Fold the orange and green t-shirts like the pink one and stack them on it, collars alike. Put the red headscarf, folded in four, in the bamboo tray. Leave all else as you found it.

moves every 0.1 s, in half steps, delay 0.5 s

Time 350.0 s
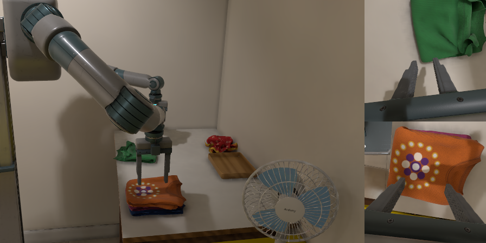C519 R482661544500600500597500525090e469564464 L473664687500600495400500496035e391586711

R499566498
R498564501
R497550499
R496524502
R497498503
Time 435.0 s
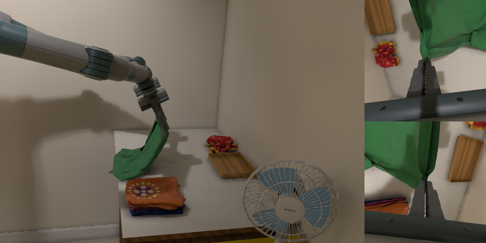C519 R491632617541591509589458518004e432548535 L479633678541591509411542481003e366565685

R484498494 L484498494 B506499501
R481498493 L482496495 B507499500
R479498492 L480498494 B508498500
R477498493 L478496495 B509498501
R477498493 L477498493 B509498501
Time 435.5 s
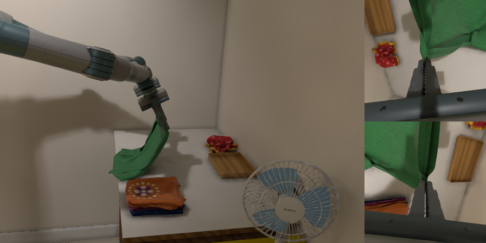C519 R492632618542591509589458518004e435548534 L479633678541591509411542481003e367565687

R475498494 L476498491 B510498501
R473498493 L474498492 B510498501
R472498491 L473498493 B511498501
R471498489e502500495 L470498492500502500500 B512498501
R469496490e502496490 L469498490 B513497501
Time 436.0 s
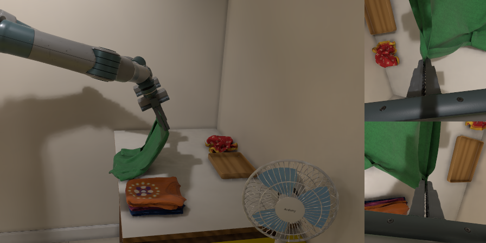C519 R492633618542591509589458519004e439548533 L479632678541591509411542481003e367567691

R469498490e502498495 L469498490 B513497501
R466498489 L468498488 B514497501
R464498488 L466496489 B515497501
R462498489 L465498490 B515497501
R464500488500502500500 L465498490 B515497502
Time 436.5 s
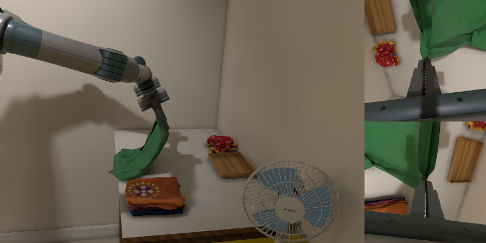C519 R492632618542590509588457519004e446548531 L479632678542590509412543481003e368568695

R462498489 L464498488 B515497502
R460498490 L460498490 B516497501
R460498490 L461498487498502501500 B516497501
R461498487 L462498489 B517497501
R461498487 L462498489 B517496502
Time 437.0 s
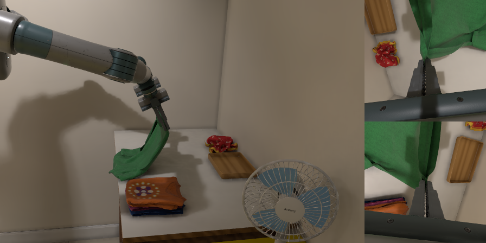C519 R492632618542591509588457519004e453548530 L479632678542590509412543481003e370570699

R458498486 L459498488 B518496502
R457498487e501500497 L458498486e481500515 B518496502
R457498487 L457498487 B518497501
R457498489498502501500 L459498488 B517497501
R457498487 L457498489 B517497501
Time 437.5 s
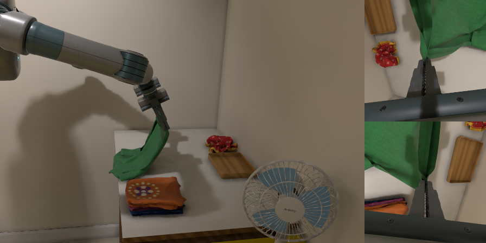C519 R492632618542590509588457519004e463549529 L479632678542591509411542481003e373571706

R455498488 L459498488500502500500 B518496502
R456498485 L457498487 B518496502
R458500486 L459498488 B518496502
R458500486 L458498486 B518497501
R457498487 L459498488 B518497501
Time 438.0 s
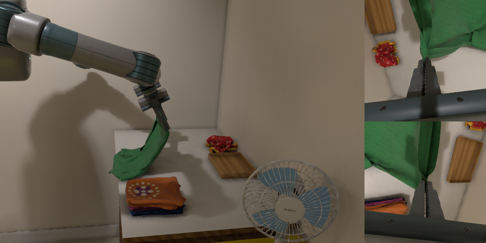C519 R492632618542591509589457519004e473550530 L479633678542591509412542481003e375572712

R457498487 L459498488 B517496501
R459498488500502500500 L459498488 B517496502
R458498486 L458496486 B517497502
R459498488e499502503 L461498487 B517497501
R460498490 L462500489501502502500 B516497501
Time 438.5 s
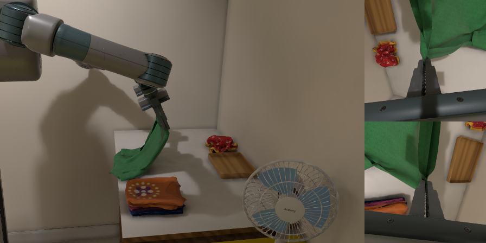C519 R492632618541591509588458519004e482551532 L479632678542590509412543481003e378573717

R462498489 L462500489 B516497502
R463500486 L462498489 B516497502
R461498487 L464496488 B516496501
R464500488 L466498487 B515497501
R464498488 L466498487 B514497501
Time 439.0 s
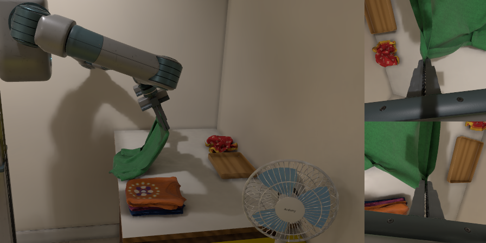C519 R492632618542591509589458519004e490553534 L479633678541591509412542481003e381574721

R466500489500502500500 L466498489 B514497501
R466498489 L467498491 B513497501
R469498490 L471498489 B513498501
R472498491 L472498491 B512498501
R472498491 L472498491500502500500 B511498501
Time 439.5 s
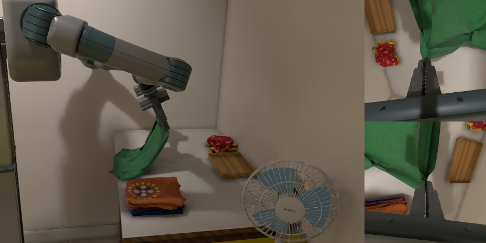C519 R492633618541591509588458520004e498555537 L479633678541591509411542481003e384574724

R472498491 L474498492 B510498501
R474498490 L474498492 B510498501
R476498491 L478498490 B510498501
R479500492 L479498492 B509498501
R481498493 L481498493 B508498501
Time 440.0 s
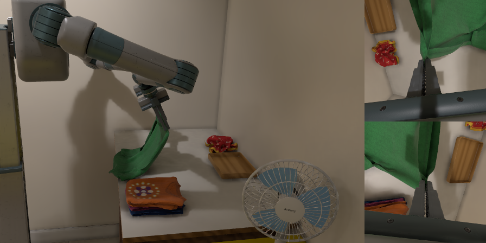C519 R492633619542591509588457519004e504557539 L479632679541591509411542481003e386574727

R481498493e500500504 L481498493 B507498501
R482498495e502498504 L484498494 B506499500
R484498494 L486498493 B505499500
R487498495 L489498494 B505499500
R489498496 L489498494 B504499501
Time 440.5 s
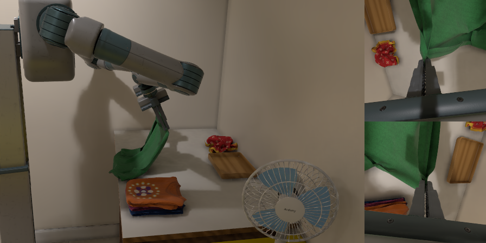C519 R492633619541591509588458519004e508559542 L478633679541591509411542481003e387574728

R493500494 L491498495 B503500500
B502500500
R494498496
L497498497
hold
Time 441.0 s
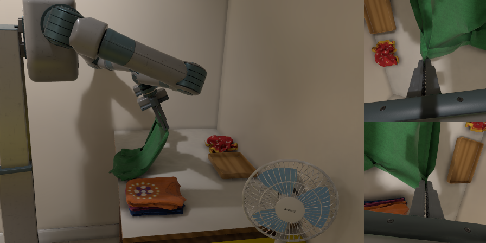C519 R491632619542591509588458520004e511559544 L478633678541591509411542481003e388575729

hold
hold
R502502499 L502502499
R518518501500500504500 L518518501500500504500
R537538503498500510500 L537538503498500510500
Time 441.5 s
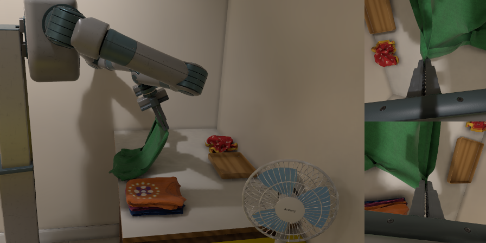C519 R491633619542591509588458520004e511559544 L478633679541591509411542481003e388575730

R551554505498500514500 L551552505498500514500
R556560507498500514500 L556556507498500514500
R556560507498500514500 L556558507498500514500
R553558506498500514500 L554556508497500512500
R553556506500500515500 L554556508497500512500
R553556506500500515500 L552556509497500512500
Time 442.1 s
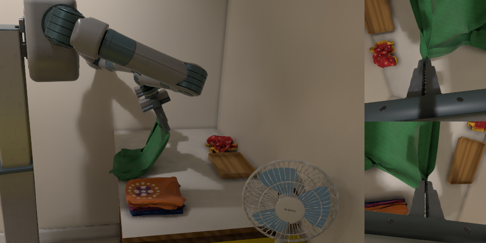C519 R493635619540591508589460520004e511559543 L480636679539592509410540481003e390576728

R554556508500502513500 L553558506498500514500
R552554507497500512500 L552554507498500514500
R536538506500500509500 L537536503
hold
hold
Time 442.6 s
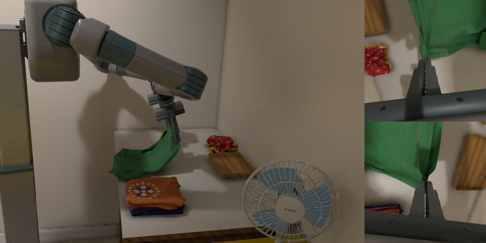C519 R507650621528596506594472520004e510563538 L494650681527596506406528480003e404579720

L496496500
hold
hold
hold
R502500499 L502500499
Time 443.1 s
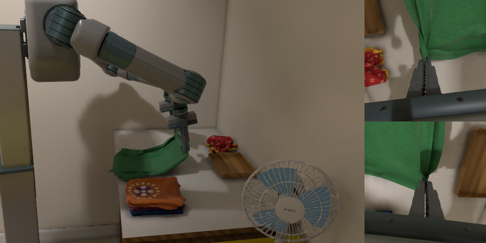C519 R516659623520598505596480520004e509565540 L503659683520598504404520479003e412581715

R502500499 L502500499
L502498499
hold
hold
hold
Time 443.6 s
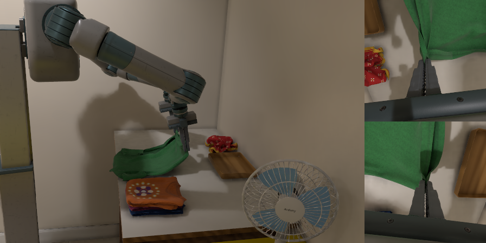C519 R516659623520598505596479520004e509565539 L503659683520598504404521479003e412581715

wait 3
R496498495 L498498495 B501500501
R493498490500502500500e503494501 L497498493500502500500 B503499503
R491498484e503494497 L496498486 B505499505
R491498480500504500500e503496492 L496500482500504500500 B506498507
R489500476498504501500e500502485 L496500477500504500500 B508498509
R485498472500506500500 L495498474500506500500 B509497511
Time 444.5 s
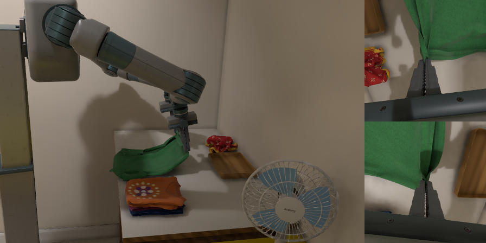C519 R516659623520598505596479520004e509565540 L503659683520598504404521479003e412581715

R481498467500506500500 L492496468500506500500 B511497512
R478498462500506500500 L491498465500506500500 B512497513
R476500458500506500500 L491498460500506500500 B513497515
R476500456498508501500 L493500459501508502500 B514497516
R475500454498508501500 L492498458500508500500 B515496517
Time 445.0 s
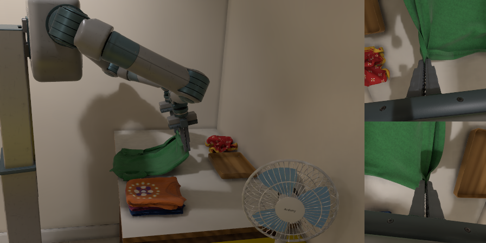C519 R516659623520598505596479520004e513564541 L503660683520598504404521479003e413581715

R474498453500508500500 L491498456500508500500 B516496517
R471498452500508500500 L490498454498508501500 B516496518
R472498447500508500500 L489498452498510501500 B516496519
R471498450500508500500 L489498452500510500500 B516495519
R470498448500510500500e500504467 L489498452500508500500 B517495519
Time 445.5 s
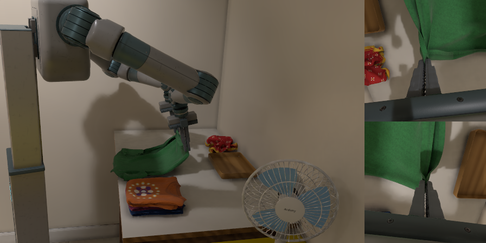C519 R516659624520598504596479520004e523566543 L503659684520598505404521479003e413583717

R471498450500510500500 L491498451500508500500 B517496518
R473500451498510501500 L491498456500508500500 B516496518
R475500454498508501500 L490498458500508500500 B515496517
R473498455498508501500 L488496459500508500500 B514497516
R476498456500506500500 L491498460500508500500 B513497515
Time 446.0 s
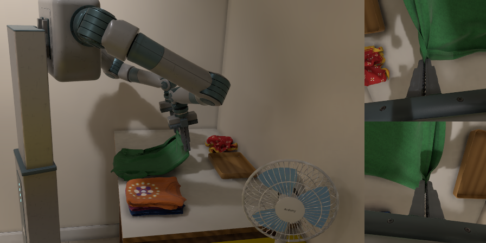C519 R516659624520598505595479521004e534567546 L503659684520598504404521479003e414585719

R475498461500506500500 L492498462500508500500 B512497514
R480498465500506500500 L491500467500506500500 B511497513
R484498470500506500500 L494498472500504500500 B510497511
R484500474 L494498476500504500500 B508498509
R486500478500504500500 L495498480 B507498507
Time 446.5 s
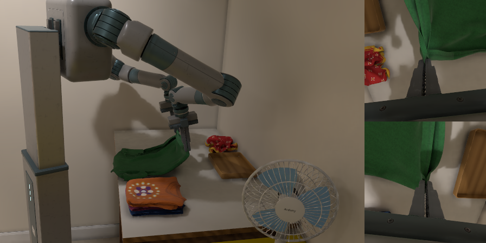C519 R516659623520598504596479520004e544569550 L503659684520598505404521479003e414587720

R490498483 L495498485500504500500 B505499505
R493496490 L496498491 B503499503
hold
hold
hold
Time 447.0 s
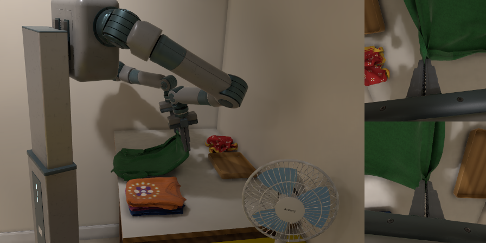C519 R516659623520598505596479521004e549570553 L503659683520598504404521479003e415588721

R497500499 L497498499
hold
hold
hold
hold
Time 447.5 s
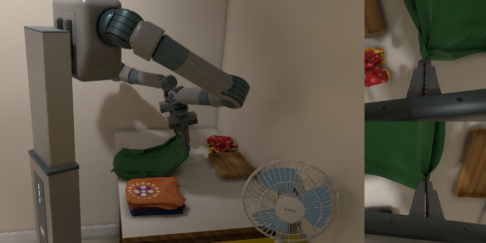C519 R516659623520598505596479520004e550571553 L503659683520598504404521480003e415588721

R497496499 L497496499
Re504506500 Le503508503
Re507512501 Le505514506
Re510518502 Le509522509
Re510520502 Le509524511
Re510520502 Le509526509
Re510520502 Le509526509
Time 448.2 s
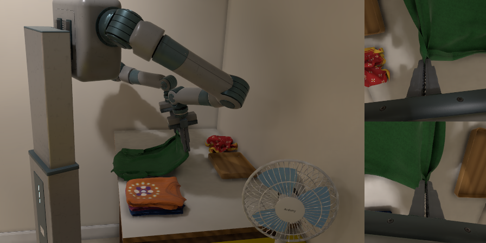C519 R516659623520598505596479520004e550571553 L503659683520598504404521480003e415588721

R498498501e508516503 L497498499e508522507
R499500498e506514504 L497500499e507516506
hold
hold
hold
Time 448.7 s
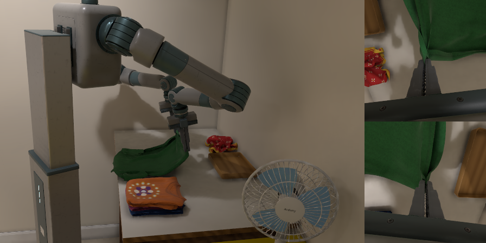C519 R516659623520598505596479520004e552575553 L503659683521598504404521480003e416594723

hold
hold
R518518505499500507500 L518518505499500507500
R538536511498500514500 L537536509498500514500
R554550513496500520500 L554550513496500520500
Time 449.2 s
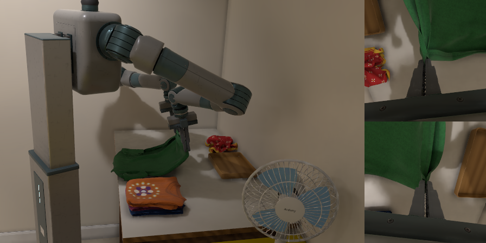C519 R516659623520598505596479520004e553577554 L503659683520598504404521480003e417596724

R555550515497500521500 L556550512496500520500
R550548513497500521500 L551548512496500520500
R545544512497500521500 L546544510496500520500
R542542510496500520500 L542542510496500520500
R539540509498500519500 L537542509496500520500
R535540508498500519500 L535540508498500519500
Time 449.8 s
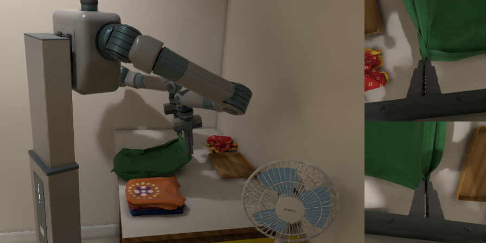C519 R522666624512599502597488521004e553576551 L510666685512599502403512479003e427596719

R532538507498500519500 L532536507499500516500
R529536506497500517500 L529534506499500516500
R527534505496500515500 L527534505499500516500
R525532506498500514500 L525532506499500516500
R522528505498500514500 L520528504498500514500
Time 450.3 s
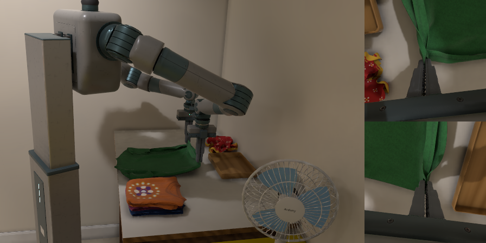C519 R533676627496600499598504521004e553577551 L520676687496600498402495479003e443594708

R512518503 L512516501
R503508501500500504500 L503506501
hold
hold
hold
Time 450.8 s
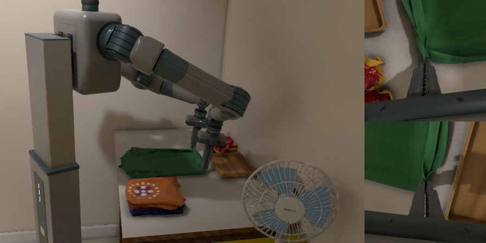C519 R539684628483598496596518521004e551580555 L527684688482598496404482480003e459591691

R500498500
hold
L495496498
L493494499
hold
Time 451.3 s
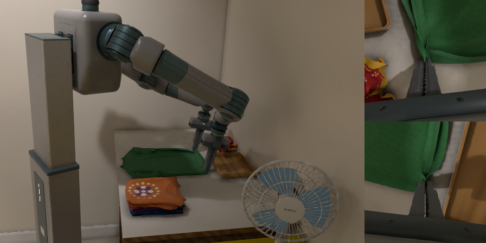C519 R540686629479598496596521521004e550581555 L528686689480598496404480480003e461590688

hold
hold
R500498500500500500505 L497498499500500500510
R503500501500500500510 L500500500
R505500502 L503498501
